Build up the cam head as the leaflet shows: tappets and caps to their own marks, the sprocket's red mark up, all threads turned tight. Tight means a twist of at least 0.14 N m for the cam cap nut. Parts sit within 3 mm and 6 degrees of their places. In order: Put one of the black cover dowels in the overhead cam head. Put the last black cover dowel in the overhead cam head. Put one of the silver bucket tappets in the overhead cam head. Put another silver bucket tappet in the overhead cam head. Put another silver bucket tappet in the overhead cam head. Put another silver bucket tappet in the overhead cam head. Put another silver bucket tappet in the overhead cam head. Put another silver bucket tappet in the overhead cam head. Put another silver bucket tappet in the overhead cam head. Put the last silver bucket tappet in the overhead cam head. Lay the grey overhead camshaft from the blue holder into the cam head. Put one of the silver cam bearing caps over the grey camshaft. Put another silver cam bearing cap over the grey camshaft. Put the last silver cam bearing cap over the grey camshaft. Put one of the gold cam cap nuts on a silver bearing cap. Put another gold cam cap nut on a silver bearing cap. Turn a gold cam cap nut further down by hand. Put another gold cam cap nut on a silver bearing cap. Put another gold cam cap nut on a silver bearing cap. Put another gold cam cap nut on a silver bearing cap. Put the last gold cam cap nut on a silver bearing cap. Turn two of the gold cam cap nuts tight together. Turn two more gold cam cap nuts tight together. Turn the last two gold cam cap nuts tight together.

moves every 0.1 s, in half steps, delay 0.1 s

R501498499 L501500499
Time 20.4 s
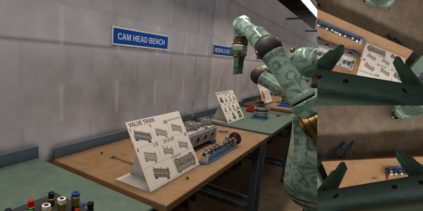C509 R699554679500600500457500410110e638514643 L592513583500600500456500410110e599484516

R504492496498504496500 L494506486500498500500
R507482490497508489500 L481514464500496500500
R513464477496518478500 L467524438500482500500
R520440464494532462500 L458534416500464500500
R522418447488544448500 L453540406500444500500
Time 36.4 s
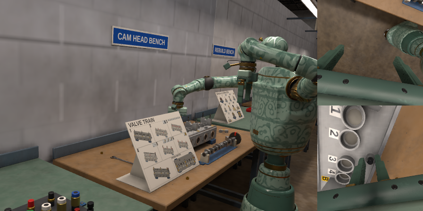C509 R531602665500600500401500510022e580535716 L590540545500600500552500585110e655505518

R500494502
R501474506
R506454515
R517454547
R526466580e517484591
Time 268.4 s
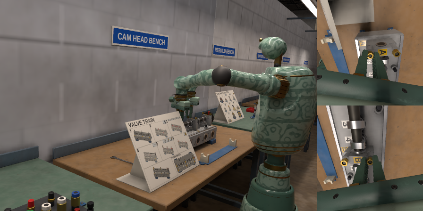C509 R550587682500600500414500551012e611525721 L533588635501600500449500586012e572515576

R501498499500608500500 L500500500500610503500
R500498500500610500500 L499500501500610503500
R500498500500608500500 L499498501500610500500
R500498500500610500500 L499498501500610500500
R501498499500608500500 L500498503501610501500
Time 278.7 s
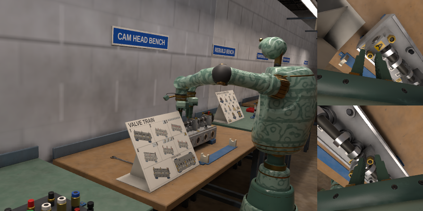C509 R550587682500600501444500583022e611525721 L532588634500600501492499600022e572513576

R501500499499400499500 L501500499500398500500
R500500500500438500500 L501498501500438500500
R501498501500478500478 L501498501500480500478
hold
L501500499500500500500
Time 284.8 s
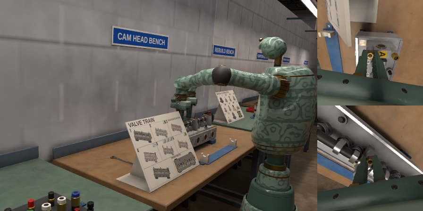C509 R550588682500600501476500597012e611526721 L532588634500600500430500572012e572514576

R501498499499558501500 L501498499500582500500
R501498499499568501500 L501498499500600500500
R501498499500572500500 L500498500500602500500
R501498499500572500500 L500498500500600500500
R501498499500570500500 L501498499500602500500
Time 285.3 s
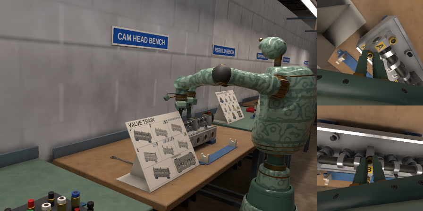C509 R550588682500600500533500594012e611527721 L532588634500600500504500600012e572513576

R501498499500570500500 L501498499501602501500
R501498499500572500500e501514501 L501498499501602501500
R501498499500572500500 L501498499500602500500
R501498499500572500500 L501498499499602501500
R501498499499570501500 L500498500500602500500
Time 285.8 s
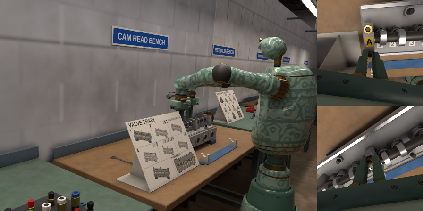C509 R550588682500600501585500552012e611530721 L532588634500600501585499552012e572512576

R501498499499570501500 L500498500500602500500
R501498499500572500500 L500498500500602500500
R501498499499570499500 L501498499500598500500
R501498499499558499500 L501498499501582501500
R501498499500542500500 L500498500501560501500
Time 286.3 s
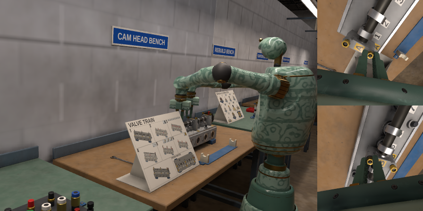C509 R550588682500600500599500489012e611532721 L532588634500600501592500461012e572511577

R500498500500524500500 L500498500500532500500
L500498500499512501500
hold
hold
R500498500501500501510 L503498500500500500500
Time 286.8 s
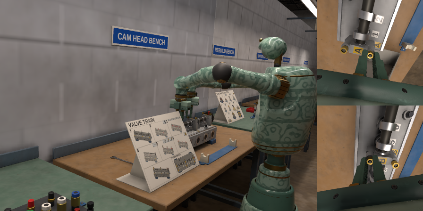C509 R550588682501600500597499474013e611532721 L532588634500600501582501443012e572511577

R500498500501500501509
hold
R503498500
R503498500500494500500
R503498500500480500500
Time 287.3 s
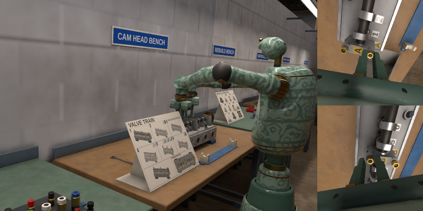C509 R550588682500600500597500475022e611532721 L532588634500600501582501443012e572511577

R503500500500478500500
hold
R500498500
hold
R501498499500500500478
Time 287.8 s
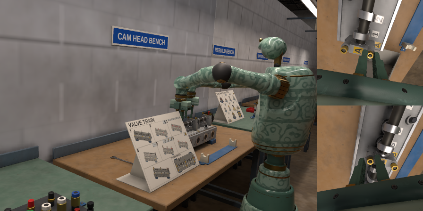C509 R550588682500600500599500486022e611532721 L532588634500600501582501443012e572511577

hold
hold
R501498501
R501498501499506501500
R501498501499518501500
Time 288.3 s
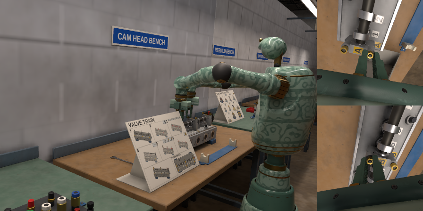C509 R550588682500600500599500485012e611532721 L532588634500600501582501443012e572511577

R501498501500524500500
R500498500500528500500
R500498500500524500500
hold
hold
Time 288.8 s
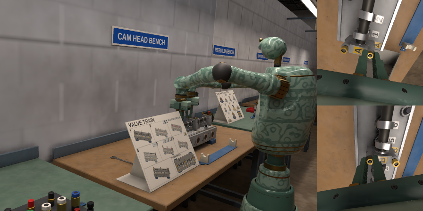C509 R550588682500600500594500466013e611532722 L532588634500600501582501443012e572511577

R500498500500502500510 L501498501500500500510
R500498500500502500509 L501498501501500499509
hold
hold
R504496502501498501500 L503496500
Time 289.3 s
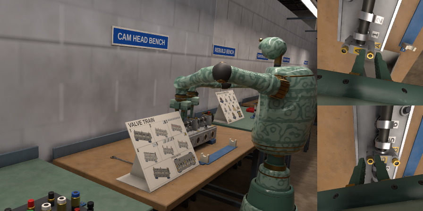C509 R550587682500600500594500465022e611532721 L532588635500600501582500443021e572511577

R509480510500492500500 L508480509500496500500e503484506
R516466521500480500500 L515466519499484501500e502476511
R524470532500444500500 L525468534499450501500e501480516
R529484538500410500500 L532482544500414500500e498488521
R525488537500394500500 L529488544501398499500e495498521
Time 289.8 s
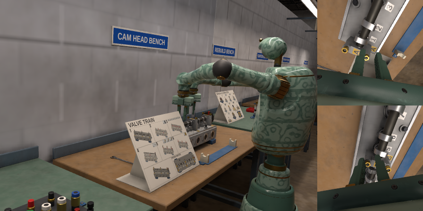C509 R554582688500600500600500496022e612529729 L536582640500600501595501468021e573507579

R523494531501390499500 L527494535501392499500e495502518
R520494525501390499500 L524496529500392500500
R520496525499392499500 L524496529500392500500
R519494526499392499500 L524496532500390500500
R520496525500390500500 L523496534501392501500
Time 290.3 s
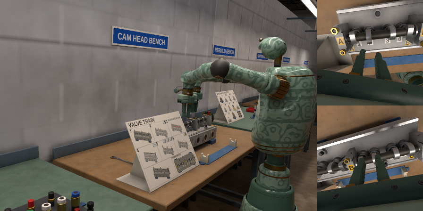C509 R559581696500600500554500584022e615523740 L543581649500600500576500565021e572507584

R520496525500390500500e514490530 L524496532501392501500
R520496525500390500500 L524496529501392499500
R519496526500390500500 L523496531501392499500
R519496526500390500500 L524496532500392500500
R520496525501390499500 L524496532500390500500
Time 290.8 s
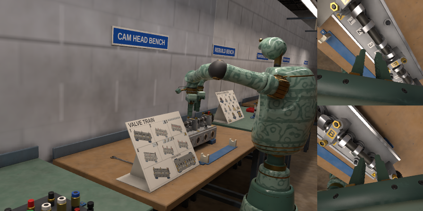C509 R565580703500600500453500588022e620519749 L550580658500600501483499599021e570509589

R520496525500392500500 L524496532500392500500
R520496525500392500500 L523496531500392500500
R520496525500390500500 L524498532501392499500e497506524
R517496525500390500500 L529500538503392500500e497508530
R519496526501390499500 L532502544501400501500e498508534
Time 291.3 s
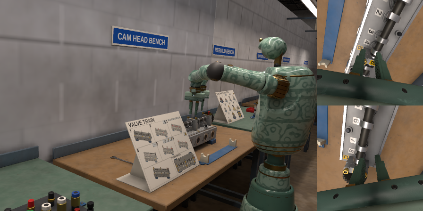C509 R570579710499600500400499502022e624514755 L556579667500600500406500535021e569511596

R520496525501390499500 L527514538500434500500e497518532
R520496528500390500500 L520522528501466499500e497518524
R524500532500392497500 L511516512e498514513
R528500537501398499500 L503504503500498500500e500504503
R527514532500428500500 L501500499
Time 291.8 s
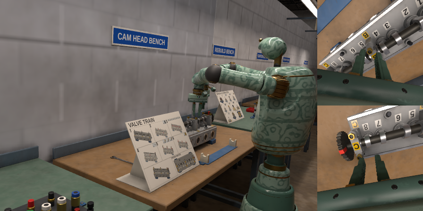C509 R576579718500600500448500415022e630510762 L562583675500600501400500492021e569514603

R520522525500464500500
R511516515500484500500
R504504504
hold
hold
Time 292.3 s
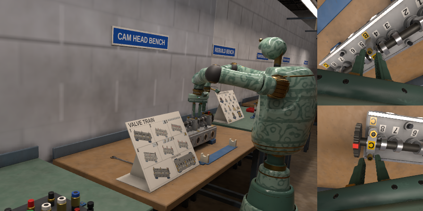C509 R579582723499600500473500404022e635510767 L562583675500600500400500492021e569514603

R500506500 L503506500
R499514501 L503514500
R499520501 L501520499
R500524500 L501524499
R501516499 L501516499
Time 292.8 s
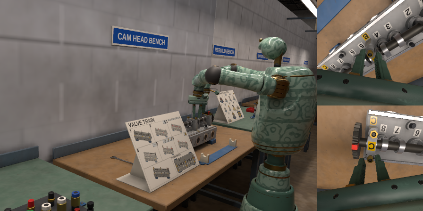C509 R579586723500600500473500404022e634512766 L562586675500600500400500492021e569516604

hold
hold
R501498499500500500478 L500498500500500500478
L500500500
hold
hold
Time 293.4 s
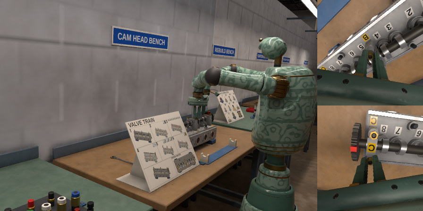C509 R579587723500600500473500404013e634513766 L562588675500600500400500492012e569517604

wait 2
R500500500500550500500 L501500501500548500500
R500500500500600500500 L501500501500596500500
R500500500500614500500 L501500501500610500500
R500500500500614500500 L503500500500612500500
R500500500500614500500 L503500500500612500500
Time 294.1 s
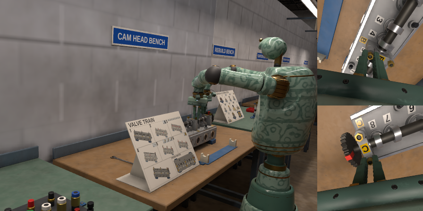C509 R579587723500600500423500436012e634515767 L562588675500600500412500548012e569515604

R500498500500614500500 L503500500500610500500
R500498500500616500500 L503500500500610500500
R500498500499614501500 L503500500500612500500
R500498500499616501500 L503500500500612500500
R501498501500616500500e500526503 L503500500500612500500
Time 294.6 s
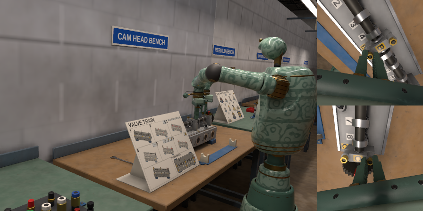C509 R579587723500600500408500539012e634519768 L562588675501600501500499600012e569512605

R501498501500616500500 L503500500500612500500
R501498501500614500500 L501498499500612500500
R501498499500614500500 L501498499500612500500
R501498499500616500500 L501498499500612500500
R501498499500616500500 L501498499500610500500
